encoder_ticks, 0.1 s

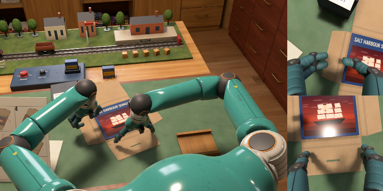R joints 99 43 -75 110 -117 86 -5, 502 -34 38, 34 0 -94, 7 -100 2, 126, tips 0 -75 146, 12 74 147, -12 74 147. L joints 91 47 -59 91 -120 88 -13, 620 129 58, 35 4 -94, 28 -96 6, 31, tips 0 24 130, 12 -24 131, -12 -23 131. Torso joints 413. Base. Camera -270 212 920, 72 -26 -65, -35 -94 0
3175,2539,1194,3301,713,3028,1997,126,0,-75,146,12,74,147,-12,74,147,3078,2583,1382,3081,682,3045,1900,31,0,24,130,12,-24,131,-12,-23,131,413,0,0,2048

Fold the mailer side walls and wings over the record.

3162,2518,1181,3295,689,3019,2003,126,0,-75,146,12,74,147,-12,74,146,3077,2583,1382,3080,681,3045,1900,31,0,25,130,12,-24,131,-12,-24,131,413,0,0,2048
